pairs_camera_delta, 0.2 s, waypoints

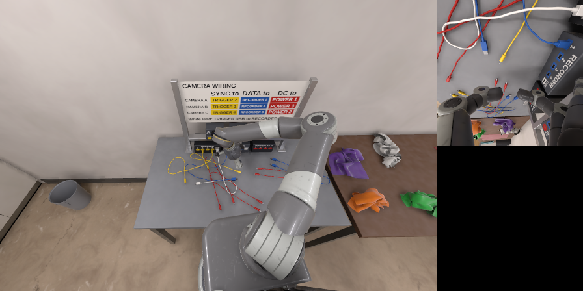R 129 84 1014, 39 46 80, -9 -84 53, 26, tips 0 -26 158, 30 125 157, 0 23 160, -30 125 157. Base. Camera 989, 0 -62 -79

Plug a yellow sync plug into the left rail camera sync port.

position x=-10 y=+19 z=+24 rotation rx=+0.5 ry=+12.2 rz=+8.2 thumb thumb_x=+0 thumb_y=+0 thumb_z=+0 index index_x=+0 index_y=+1 index_z=+0 middle middle_x=+0 middle_y=+0 middle_z=+0 ring ring_x=+0 ring_y=+0 ring_z=+0 | base forward=+0 left=+0 turn_left=+0.0
